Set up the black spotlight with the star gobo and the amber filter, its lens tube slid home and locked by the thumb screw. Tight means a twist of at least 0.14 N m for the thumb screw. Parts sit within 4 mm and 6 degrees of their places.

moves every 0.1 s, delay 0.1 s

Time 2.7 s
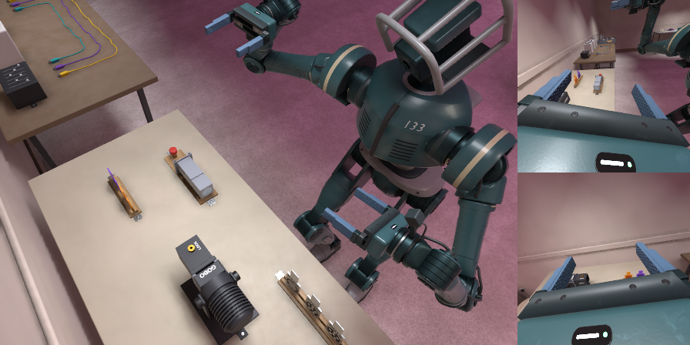C553 R478624443426507434433497574110e501684514 L544659353431507573570532564110e622718326

hold
B501499501
B502495502
B504491504
B507486505
B509481507
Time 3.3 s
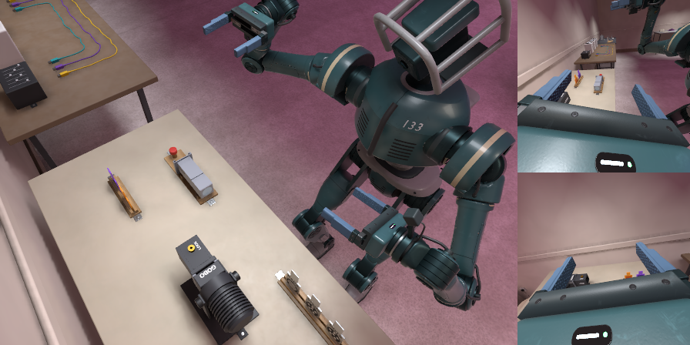C553 R475624443426507433433497574110e496684514 L542659354431507572570532564110e620718327

B511477509
B513474511
B514471512
B515469513
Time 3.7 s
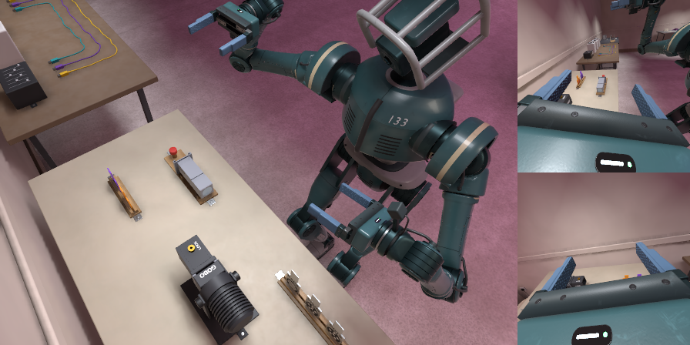C553 R464624444428507431431497572110e482684516 L534659357429507570568532566110e612718333

B516467514
B518465515
B518463515
B518463515
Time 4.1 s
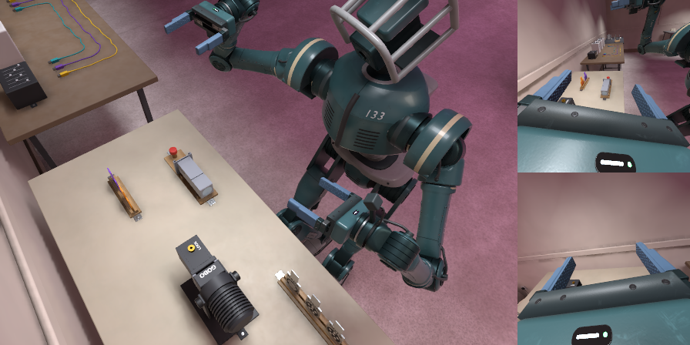C553 R449624444431507428428497569110e463684517 L522659360426507567565532569110e601718340

B518463515
B518464515
B517466515
B516468514
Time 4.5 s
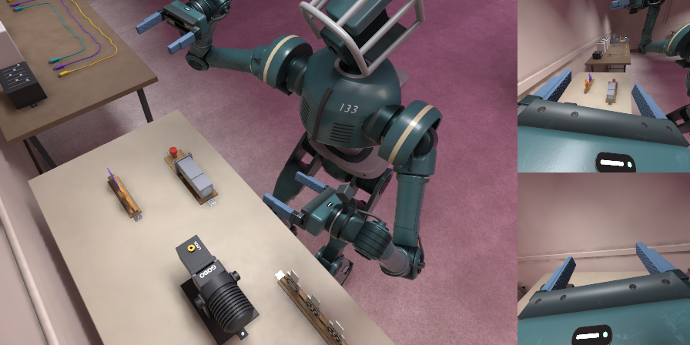C553 R432624445435507425424497565110e444684518 L509659364423507563562532572110e589718347

B515470513
B513473511
B511476510
B510480508
